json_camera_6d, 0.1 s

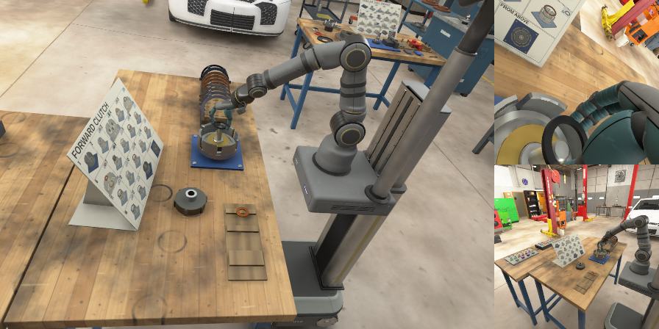R -99 -150 1192, -16 76 63, -90 -38 23, 49, tips 14 9 105, 18 70 106, 3 71 106. Base. Camera 1660, 17 -76 -63
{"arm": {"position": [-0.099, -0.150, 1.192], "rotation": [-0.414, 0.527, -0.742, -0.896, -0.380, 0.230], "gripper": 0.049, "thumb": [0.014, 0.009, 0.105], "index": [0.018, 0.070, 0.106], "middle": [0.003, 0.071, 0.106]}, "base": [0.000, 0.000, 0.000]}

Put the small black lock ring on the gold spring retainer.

{"arm": {"position": [-0.105, -0.135, 1.213], "rotation": [-0.405, 0.534, -0.742, -0.899, -0.379, 0.219], "gripper": 0.034, "thumb": [0.014, 0.019, 0.105], "index": [0.017, 0.064, 0.105], "middle": [0.003, 0.067, 0.106]}, "base": [0.000, 0.000, 0.000]}
